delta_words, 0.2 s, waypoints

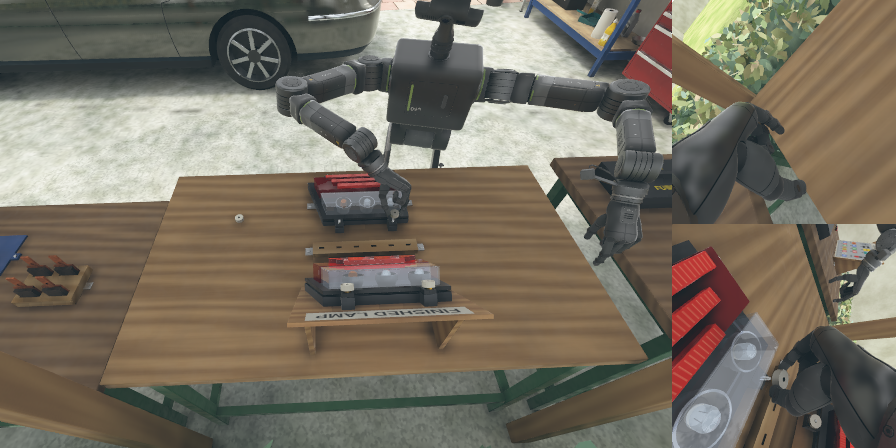R 166 712 628, 1 89 -46, 100 1 4, 11, tips 15 29 124, 15 64 125, 7 45 63, -10 43 56, -22 42 51. L 672 709 494, 0 100 0, 21 0 98, 47, tips 15 -5 125, 15 -89 126, 6 -43 74, -10 -40 66, -21 -39 60. Base. Camera 783, 0 77 63, 100 1 0

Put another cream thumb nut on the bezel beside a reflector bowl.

R left 1 down 7 tipaway 0 close 11t500508498i501492498m500500499r500499500l501499501 L right 0t500500500i500500500m500500500r500500500l500500500 B500500500
